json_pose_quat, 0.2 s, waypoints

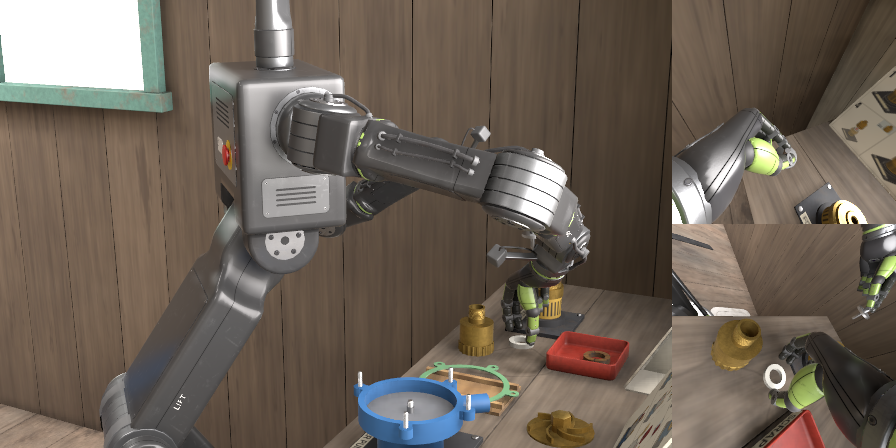R 398 -167 26, 1 1 -100, 5 100 1, 49, tips 15 16 124, 24 80 125, 6 81 125, -10 40 65, -21 39 59. L 518 41 149, 41 -60 -69, -83 -56 0, 1, tips 15 -35 125, 16 -56 126, 6 -45 63, -10 -43 56, -22 -42 51. Base. Camera -317 -1534 641, 26 93 -27, 96 -28 -2
{"right": {"position": [0.398, -0.167, 0.026], "rotation": [0.007, 0.025, 1.000, 0.005], "gripper": 0.049, "thumb": [0.015, 0.016, 0.124], "index": [0.024, 0.080, 0.125], "middle": [0.006, 0.081, 0.125], "ring": [-0.010, 0.040, 0.065], "little": [-0.021, 0.039, 0.059]}, "left": {"position": [0.518, 0.041, 0.149], "rotation": [0.184, 0.810, -0.433, 0.350], "gripper": 0.001, "thumb": [0.015, -0.035, 0.125], "index": [0.016, -0.056, 0.126], "middle": [0.006, -0.045, 0.063], "ring": [-0.010, -0.043, 0.056], "little": [-0.022, -0.042, 0.051]}, "base": [0.000, 0.000, 0.000]}

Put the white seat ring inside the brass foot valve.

{"right": {"position": [0.398, -0.167, 0.020], "rotation": [0.009, 0.025, 1.000, 0.006], "gripper": 0.052, "thumb": [0.015, 0.013, 0.124], "index": [0.024, 0.081, 0.125], "ring": [-0.010, 0.041, 0.066], "little": [-0.021, 0.039, 0.060]}, "left": {"position": [0.518, 0.042, 0.149], "gripper": 0.000, "thumb": [0.018, -0.052, 0.120], "index": [0.019, -0.037, 0.119], "middle": [0.006, -0.045, 0.064], "little": [-0.021, -0.042, 0.051]}}
